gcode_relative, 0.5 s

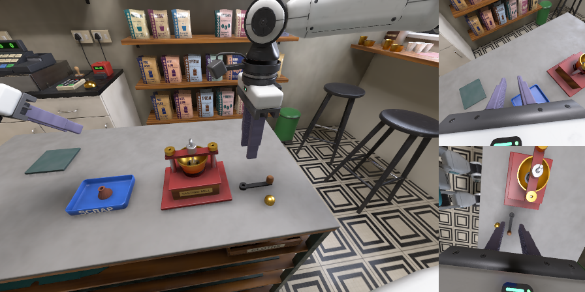R 437 -216 161, 0 0 -100, 98 -19 0, 39. L 630 202 199, 51 -35 -79, -58 -82 0, 32. Base. Camera 150 -30 433, 73 -27 -63, -35 -94 0

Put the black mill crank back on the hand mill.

T1 G91 G1 X0.1 Y1.0 Z-62.1
